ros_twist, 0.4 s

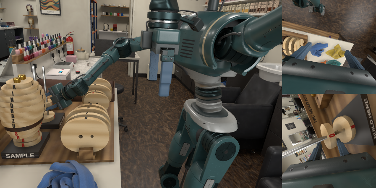R 708 -162 929, 82 -30 -49, -46 17 -87, 48. L 292 335 1191, 0 0 -100, 0 100 0, 110. Base. Camera 399 786 1324, -14 -93 -34, -99 13 6

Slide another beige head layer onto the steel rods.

right_twist: {linear: {x: -0.010, y: 0.004, z: -0.072}, angular: {x: 0.21, y: 0.58, z: -0.01}}
right_gripper: {position: 0.048}
left_twist: {linear: {x: 0.000, y: 0.000, z: 0.000}, angular: {x: 0.00, y: 0.00, z: 0.00}}
left_gripper: {position: 0.110}
cmd_vel: {linear: {x: 0.000, y: 0.000}, angular: {z: 0.000}}
